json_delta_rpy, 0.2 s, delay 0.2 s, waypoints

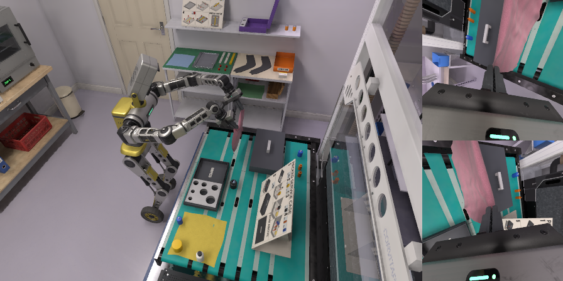R 676 -52 269, 61 18 -77, 79 -3 62, 2. L 683 127 269, 59 -23 -77, -79 4 -62, 2. Base. Camera 826 -1231 1370, -18 68 -71, 98 21 -4

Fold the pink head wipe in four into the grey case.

{"right": {"position": {"x": -0.2, "y": -0.8, "z": -1.4}, "rotation": {"roll": -0.3, "pitch": 0.4, "yaw": 0.0}, "grip": 0.05}, "left": {"position": {"x": 0.5, "y": -0.6, "z": 1.0}, "rotation": {"roll": 0.2, "pitch": 0.1, "yaw": 0.0}, "grip": 0.00}, "base": {"forward": -0.6, "left": 0.0, "turn_left": 0.0}}
